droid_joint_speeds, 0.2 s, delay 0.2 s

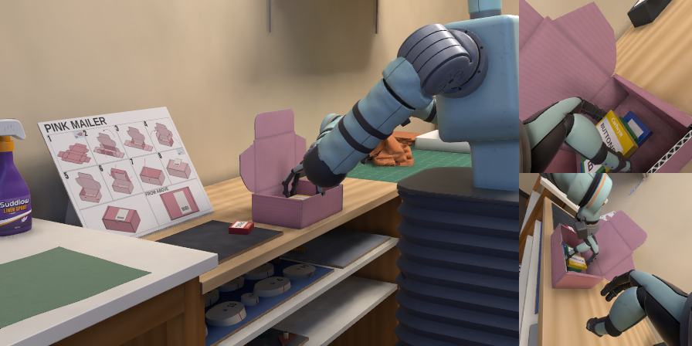R joints 11 51 -9 127 76 -73 19, 428 -229 884, 14 11 -98, 76 62 18, 40, tips 13 13 105, 18 66 105, 4 66 105. L joints 52 9 -57 89 41 -107 104, 483 -56 805, 0 0 -100, -100 1 0, 71, tips 13 2 105, 17 -82 106, 3 -82 106. Torso joints 240. Base. Camera -341 1462 1196, 52 -83 -19, -85 -53 0

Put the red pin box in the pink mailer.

[0.00, 0.00, 0.00, 0.00, 0.00, 0.00, 0.00, 0.50, 0.000, 0.000, 0.000, 0.000, 0.000, 0.000, 0.000, 0.000, 0.000, 0.00, 0.00, 0.05, 0.06, 0.04, -0.09, 0.00, 0.00, 0.000, 0.008, 0.000, 0.000, 0.000, 0.000, 0.000, 0.000, 0.000, 0.000, 0.000, 0.000, 0.00]
